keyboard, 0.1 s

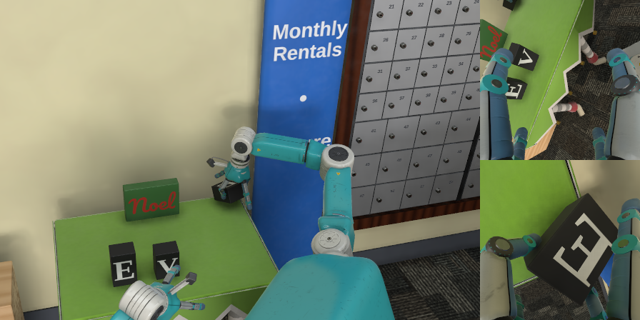R 23 1120 1608, -12 98 14, 76 0 65, 62, tips 0 -37 123, 86 0 117, 0 38 123, -85 0 118. L -118 998 993, 17 67 72, 97 0 -23, 126, tips 0 73 123, 73 0 123, 0 -73 123, -73 0 123. Camera 1769, 2 53 85, 100 -4 0

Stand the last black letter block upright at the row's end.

R> a6 r9 w7 k3 l2 x15
